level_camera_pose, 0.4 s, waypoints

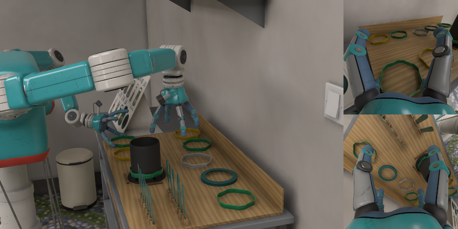R -9 435 1319, 0 100 0, -34 0 94, 126, tips 0 -73 123, 72 0 123, 0 72 123, -72 0 123. L -235 591 1803, 95 14 -27, -10 -69 -71, 126, tips 0 80 118, 78 0 119, 0 -85 115, -85 0 115. Base. Camera 1492, -1 29 96, 100 4 0
R498609580500600500466500594126t500500500i500500500m500500500r500500500 L441648701595514473490431429126t500500500i500500500m500500500r500500500 B500500500

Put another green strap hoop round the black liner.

L443638695594514469487431429126t500501500i503500499m500505504r506500504
